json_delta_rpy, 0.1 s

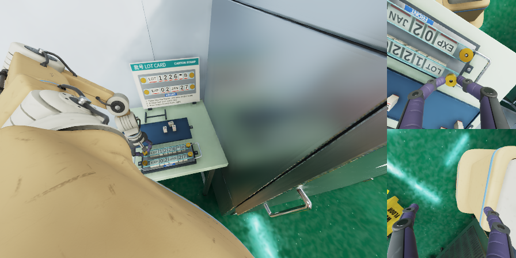R -3 -303 597, 0 0 -100, 0 100 0, 126, tips 0 -74 146, 0 74 147. L 141 474 914, 0 0 -100, -100 6 0, 20, tips 0 17 146, 0 -19 147. Base. Head 43 50. Camera 68 55 1518, 46 44 -77, 68 -73 0

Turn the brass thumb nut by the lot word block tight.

{"left": {"position": {"x": 0.1, "y": -0.4, "z": 0.1}, "rotation": {"roll": 0.0, "pitch": 0.0, "yaw": -12.7}, "grip": 0.04}}
